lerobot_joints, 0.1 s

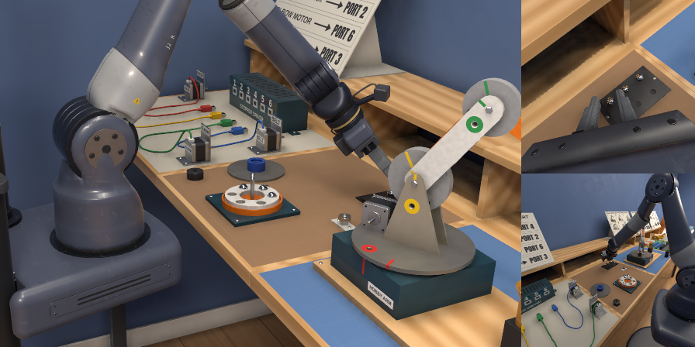R joints 12 36 100 -72 18 -89, 573 -171 64, 53 -41 -75, -61 -79 1, 30. Torso joints 425. Camera -447 -1011 573, 60 71 -38, 77 -63 3
{"j1.pos": 11.6, "j2.pos": 36.0, "j3.pos": 99.6, "j4.pos": -71.7, "j5.pos": 17.9, "j6.pos": -89.5, "grip.pos": 27, "t1.pos": 425.0}

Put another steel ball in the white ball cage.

{"j1.pos": 11.9, "j2.pos": 39.8, "j3.pos": 98.2, "j4.pos": -80.6, "j5.pos": 17.3, "j6.pos": -80.7, "grip.pos": 27, "t1.pos": 425.0}
